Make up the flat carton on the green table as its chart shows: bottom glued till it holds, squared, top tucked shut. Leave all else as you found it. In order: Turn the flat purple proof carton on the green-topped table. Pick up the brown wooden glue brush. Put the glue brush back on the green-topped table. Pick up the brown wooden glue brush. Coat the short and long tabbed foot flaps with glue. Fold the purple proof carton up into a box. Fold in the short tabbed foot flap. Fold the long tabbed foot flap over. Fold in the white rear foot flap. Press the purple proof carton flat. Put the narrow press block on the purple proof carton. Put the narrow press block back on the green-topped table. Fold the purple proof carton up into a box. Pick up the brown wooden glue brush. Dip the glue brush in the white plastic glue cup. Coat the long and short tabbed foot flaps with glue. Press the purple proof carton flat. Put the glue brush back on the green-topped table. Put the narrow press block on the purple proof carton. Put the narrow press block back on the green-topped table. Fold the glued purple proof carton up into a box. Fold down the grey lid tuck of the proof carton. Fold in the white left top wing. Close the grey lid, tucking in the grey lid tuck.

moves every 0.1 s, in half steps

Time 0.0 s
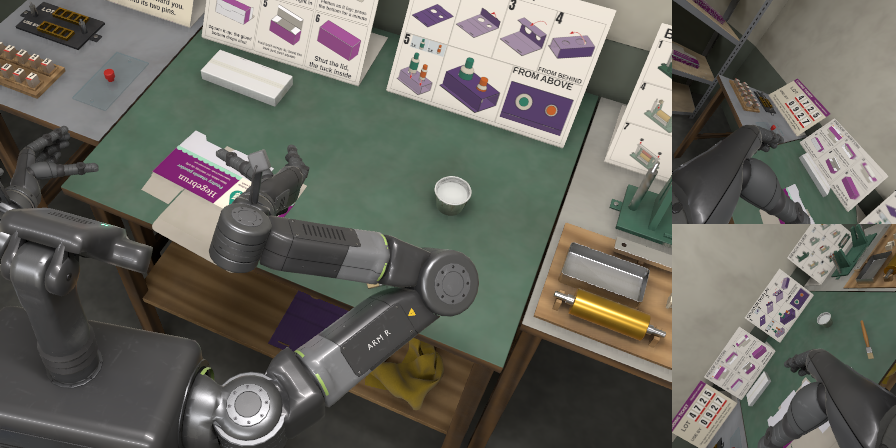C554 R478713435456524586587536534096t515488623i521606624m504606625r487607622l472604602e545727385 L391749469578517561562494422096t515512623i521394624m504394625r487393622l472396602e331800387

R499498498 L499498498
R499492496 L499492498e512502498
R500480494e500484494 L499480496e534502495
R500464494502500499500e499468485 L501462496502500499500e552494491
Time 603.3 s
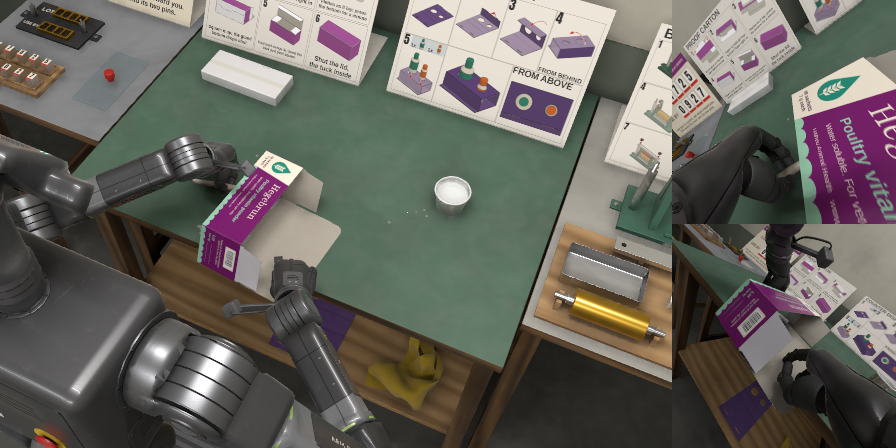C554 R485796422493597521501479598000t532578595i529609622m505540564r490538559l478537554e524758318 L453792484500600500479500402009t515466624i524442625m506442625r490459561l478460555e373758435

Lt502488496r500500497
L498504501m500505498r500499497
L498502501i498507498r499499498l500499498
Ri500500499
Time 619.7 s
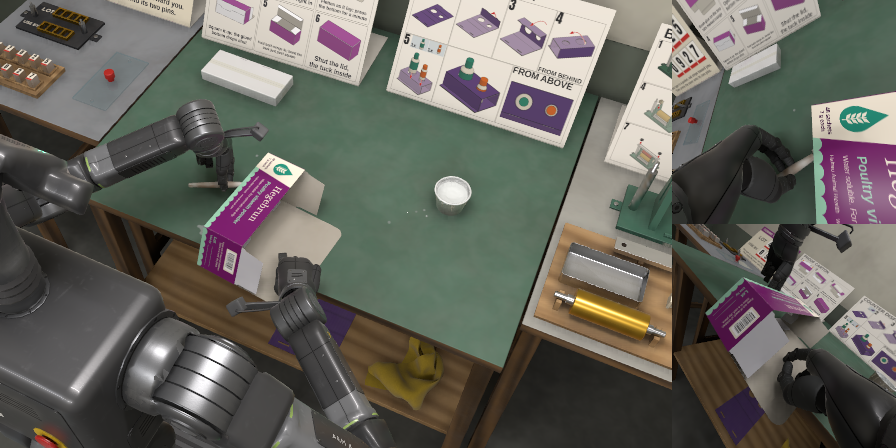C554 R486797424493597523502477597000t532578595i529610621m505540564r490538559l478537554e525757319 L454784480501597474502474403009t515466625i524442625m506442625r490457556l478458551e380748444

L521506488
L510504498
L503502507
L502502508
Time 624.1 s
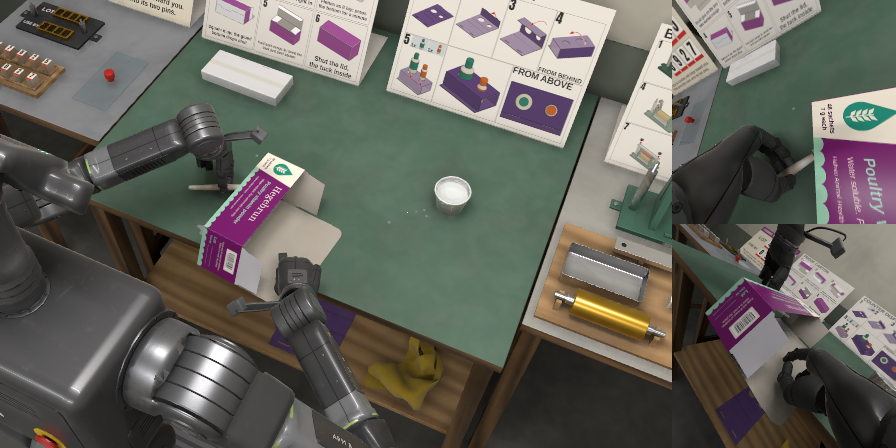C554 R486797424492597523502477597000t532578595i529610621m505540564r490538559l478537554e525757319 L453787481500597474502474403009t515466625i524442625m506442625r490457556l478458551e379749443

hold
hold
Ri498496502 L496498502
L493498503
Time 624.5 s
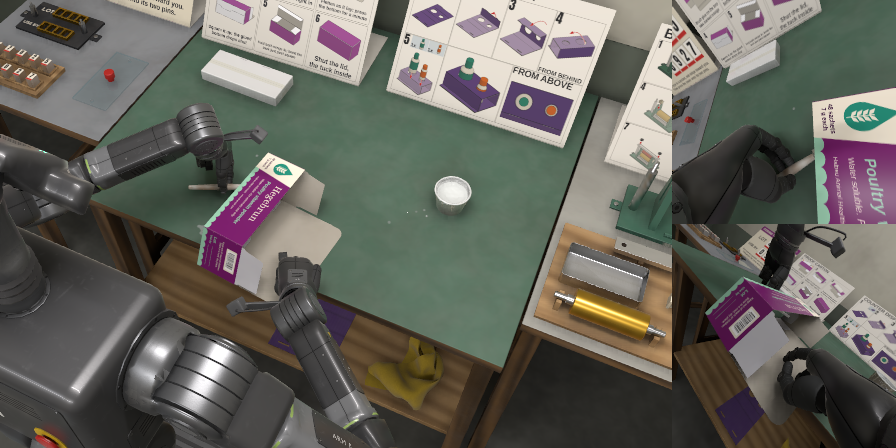C554 R486797424493597522502478597000t532578595i529610621m505540564r490538559l478537554e525757319 L452787481500597474502474403009t515466625i524442625m506442625r490457556l478458551e379749443

L491498504
Ri498494502 L491500504
L494500505
L494500505
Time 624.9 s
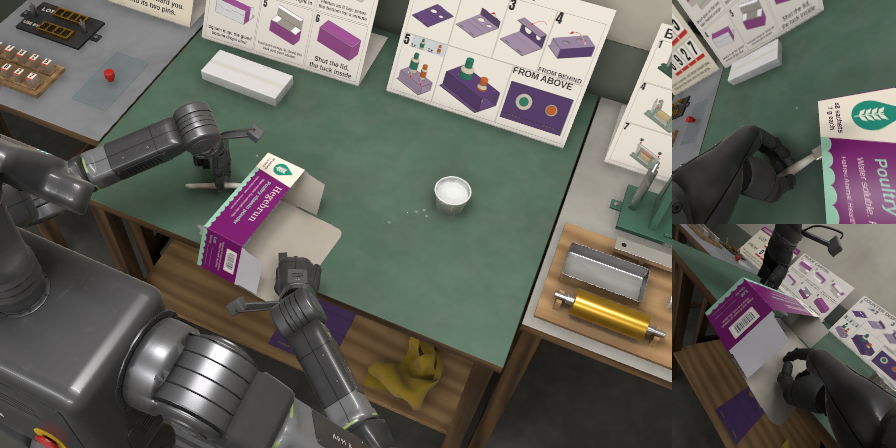C554 R486797424493597523502478597000t532578595i529610621m505540564r490538559l478537554e525757319 L451787482500597474502474403009t515466625i524442625m506442625r490457556l478458551e378749443

L494500505
Ri498494503 L493498503
L492496497
L489492492
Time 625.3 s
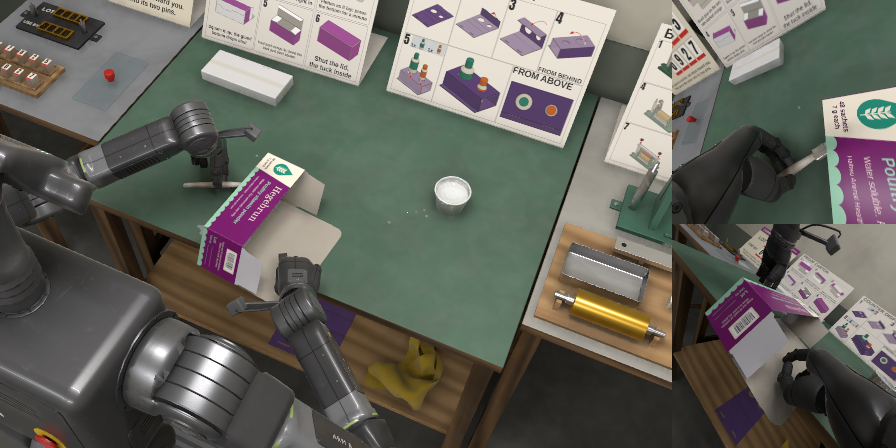C554 R487797424492597523502477597000t532578595i529610622m505540564r490538559l478537554e525757319 L450787482501597474502474403009t515466625i524442625m506442625r490457556l478458551e377749444

L483490493
Ri498495502 L478488500
L476488505
Ri498496501 L478486506
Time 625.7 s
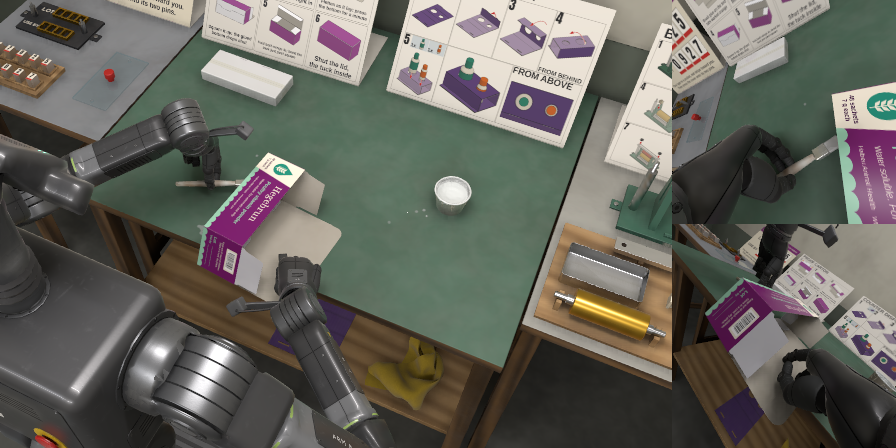C554 R486797424492597523502477597000t532578595i529610622m505540564r490538559l478537554e525757319 L446785482501597475502475403009t515466625i524442625m506442625r490457556l478458551e374749444

L484490503
hold
hold
hold
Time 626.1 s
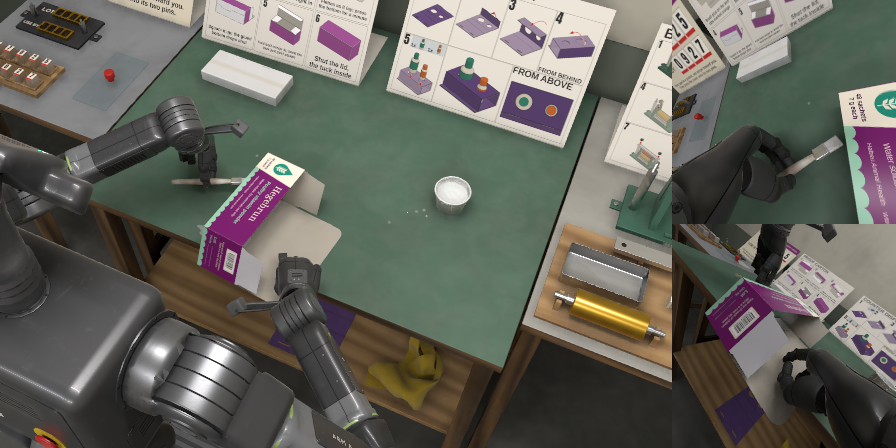C554 R487797424493597523502477597000t532578595i529610621m505540564r490538559l478537554e525757319 L444784482501597474502474403009t515466625i524442625m506442625r490457556l478458551e372749444

hold
hold
L501500502
Lt501489496m501504498
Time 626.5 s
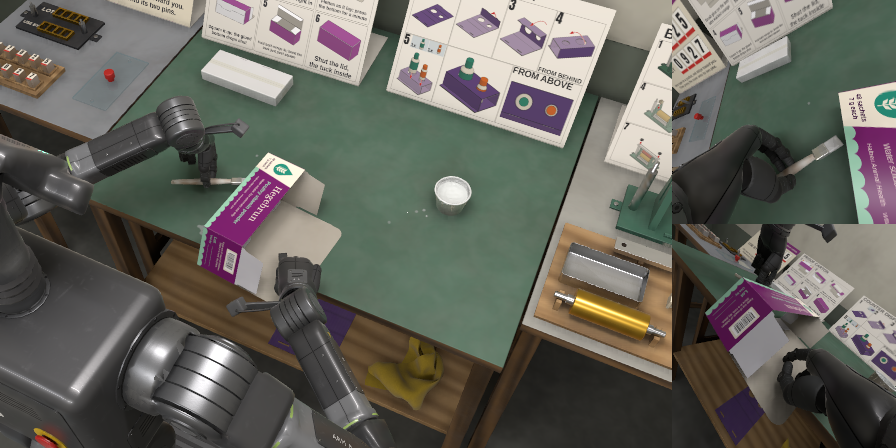C554 R487797424493597523502477597000t532578595i529610621m505540564r490538559l478537554e525757319 L444784482500597474502474403009t515466625i524442625m506442625r490457556l478458551e372749444

Ri497495502
hold
hold
hold
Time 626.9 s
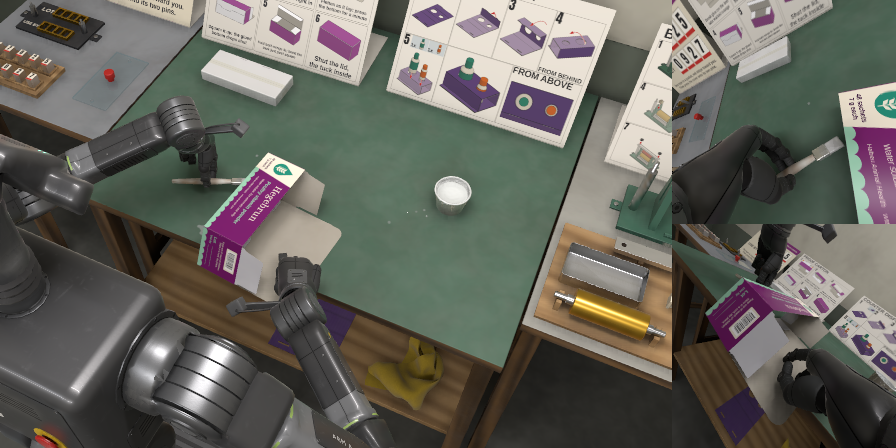C554 R486797424492597523502477597000t532578595i528610621m505540564r490538559l478537554e525757319 L444784482500597474502474403009t515466624i524443625m507442625r490457556l478458551e372749444

hold
hold
hold
L516496497
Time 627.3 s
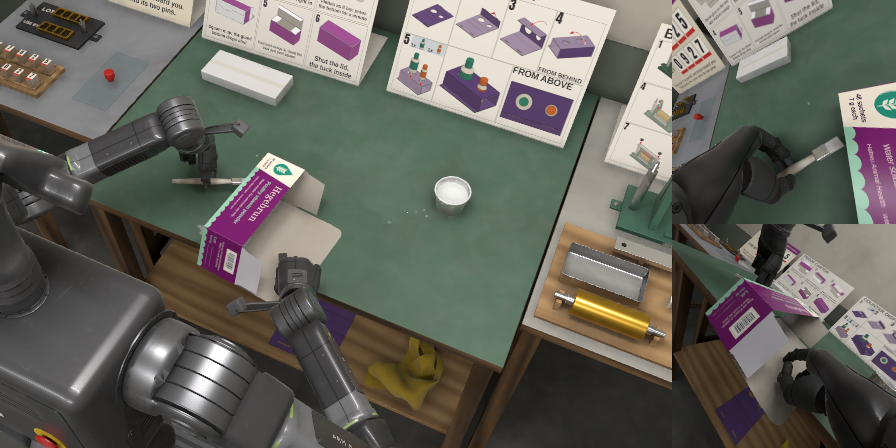C554 R486797424492597523502477597000t532578595i528610621m505540564r490538559l478537554e525757319 L444784482500597474502474403009t515466624i524443625m507442625r490457556l478458551e372749444

L532492493
Ri498495502 L544492490
L540496490
L535500490
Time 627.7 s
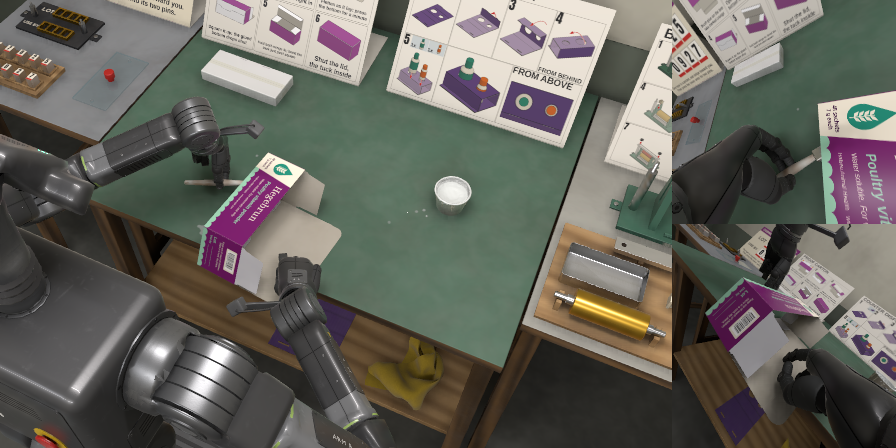C554 R486797424492597523502477597000t532578595i529610621m505540564r490538559l478537554e525757319 L452783480500597474502474403009t515466624i524443625m507442625r490457556l478458551e378748444

L531500492
L521500497
L512502501
L505504506
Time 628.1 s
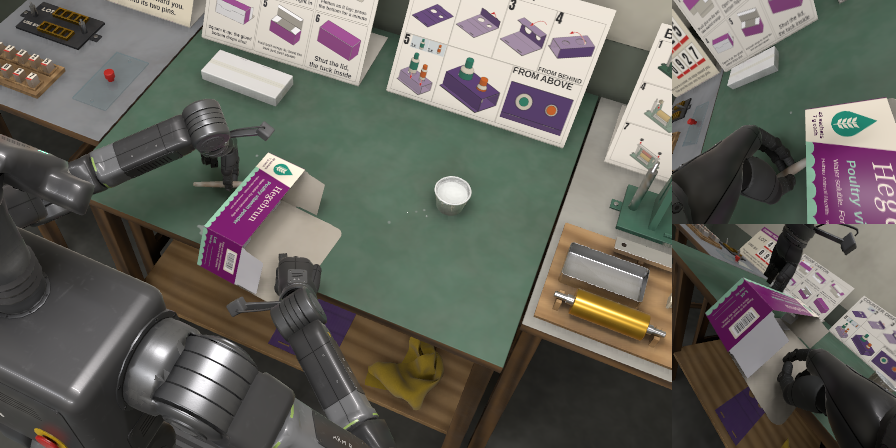C554 R486797424492597523502477597000t532578595i529610621m505540564r490538559l478537554e525757319 L456784480500597474503474403009t515466624i524443625m507442625r490457556l478458551e383748443

Ri498494501 L503504507
hold
hold
Ri498493502 Lt502489497m499504498
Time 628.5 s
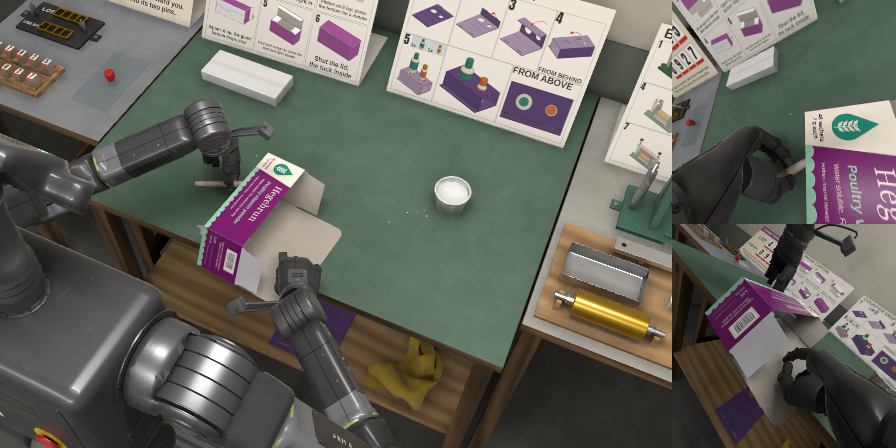C554 R487797424493597523502477597000t532578595i529610621m505540564r490538559l478537554e525757319 L456784481500597474502474403009t515466624i524443625m507442625r490457556l478458551e383748443

Ri498495502
hold
hold
Ri498494503
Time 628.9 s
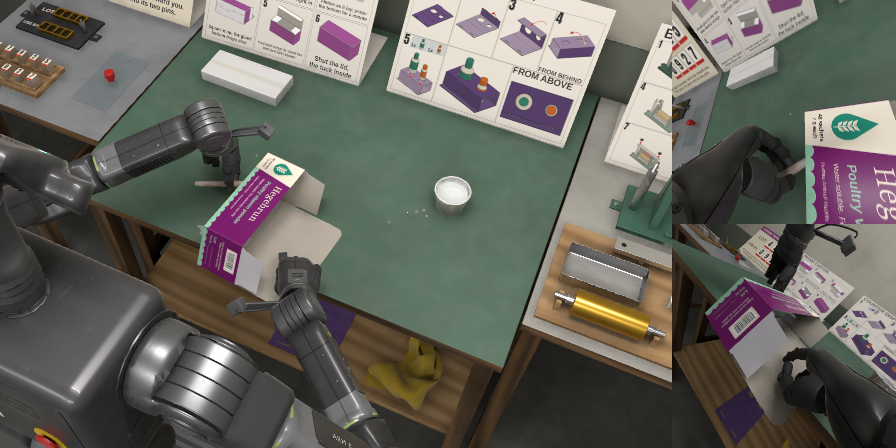C554 R487797424493597523502478597000t532578595i529610621m505540564r490538559l478537554e525757319 L456784481500597474502474403009t515466624i524443625m506442625r490457556l478458551e383748443

Ri498493503 L498500501
L496502502
Ri498494502 L495502503
L493500503
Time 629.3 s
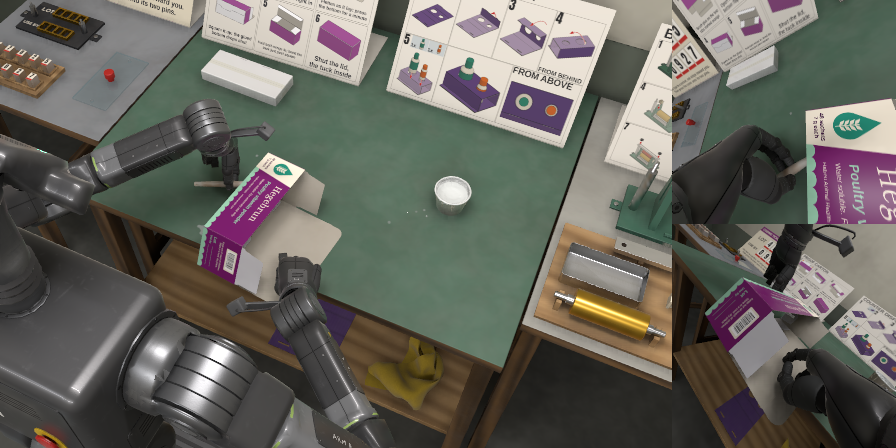C554 R487797424492597523502477597000t532578595i529609621m505540564r490538559l478537554e525757319 L456785481500597474502474403009t515466624i524443625m506442625r490457556l478458551e383748443

L493498503
L493498503
L493500503
L494500505e492494506
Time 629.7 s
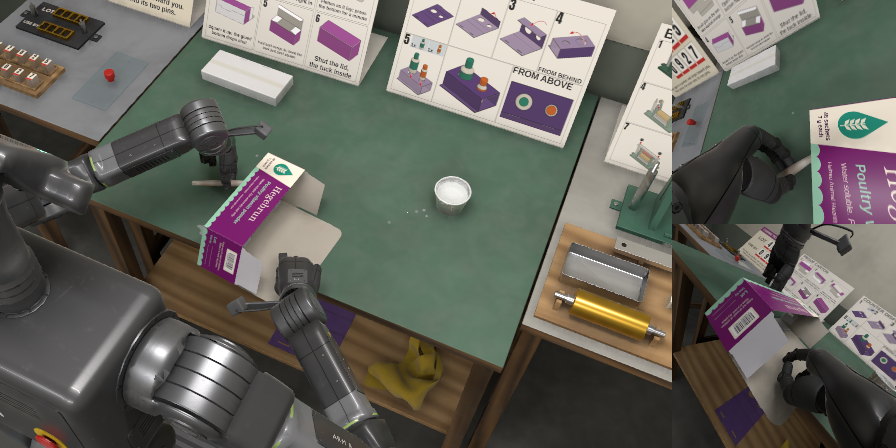C554 R487797424492597523502477597000t532578595i529609621m505540564r490538559l478537554e525757319 L454785481500597474502474403009t515466624i524443625m506442625r490457556l478458551e382748444

Ri498495502 L494498505
L494498505
L495498503
L495500503
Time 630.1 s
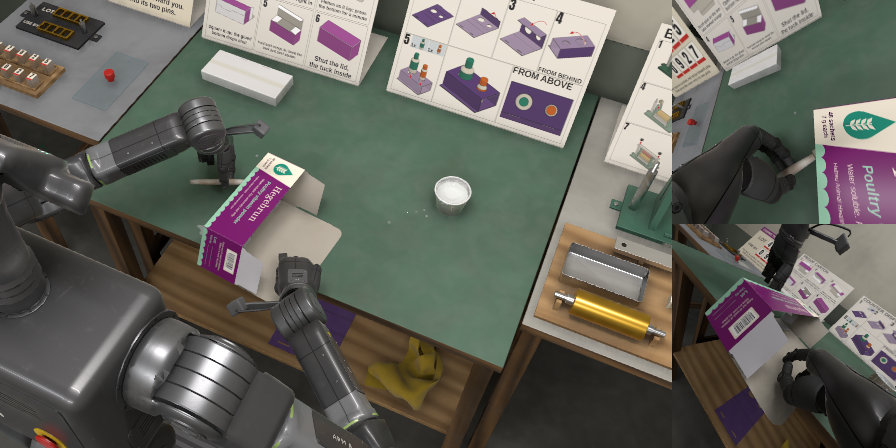C554 R487797424492597523502477597000t532578595i529610622m505540564r490538559l478537554e525757319 L453784482501597474502474403009t515466624i524443625m506442625r490457556l478458551e381747444

L493498503
L494500505
L494498505
L494500505
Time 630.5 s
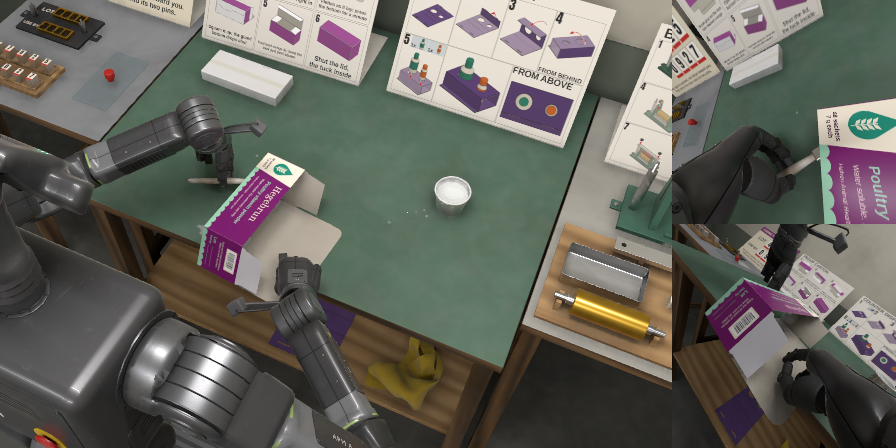C554 R487797424492597523502477597000t532578595i529610622m505540564r490538559l478537554e525757319 L452784483501597474502474403009t515466624i524443625m506442625r490457556l478458551e380747445

L493498503
L493500503
L495500503
L495500503
